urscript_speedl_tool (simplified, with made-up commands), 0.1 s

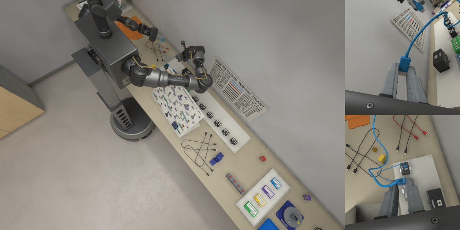R 119 1190 900, -36 81 46, 78 0 62, 15. L -5 1245 1117, 87 0 -49, -26 85 -45, 15. Base. Camera 2284, 6 94 32, 100 -6 0

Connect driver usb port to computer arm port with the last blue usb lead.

right: speedl(in_tool([-0.076, -0.016, 0.071, 0.02, 0.13, -0.09]), a=5)
right: rq_move(255)
left: speedl(in_tool([0.029, 0.016, 0.086, 0.00, 0.00, 0.00]), a=5)
left: rq_move(255)
set_base([0.000, 0.000, 0.00])
